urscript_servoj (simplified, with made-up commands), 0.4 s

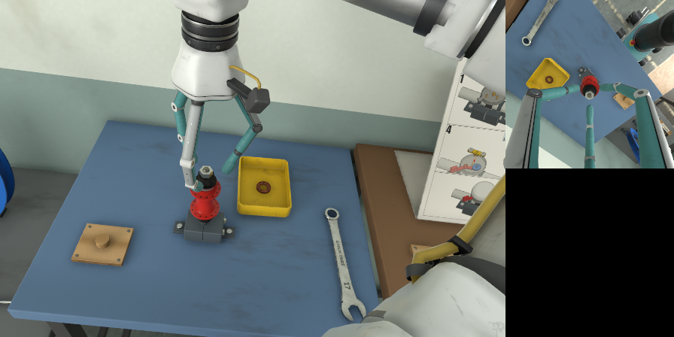R joints 115 50 -97 111 -77 92 136, 460 -153 160, 0 0 -100, -25 97 0, 47, tips 0 -30 200, 26 15 200, -26 15 200. Torso joints 262. Camera 86 -187 554, 70 -6 -71, 2 -99 11
servoj([2.0082, 0.8697, -1.6958, 1.9388, -1.3361, 1.6137, 2.3758])
rq_move(186)
set_thumb([0.000, -0.030, 0.200])
set_index([0.026, 0.015, 0.200])
set_middle([-0.026, 0.015, 0.200])
set_torso([0.262])

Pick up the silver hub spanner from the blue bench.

servoj([2.0275, 0.8679, -1.6821, 1.9266, -1.3148, 1.6379, 2.3695])
rq_move(185)
set_index([0.027, 0.015, 0.200])
set_middle([-0.026, 0.016, 0.199])
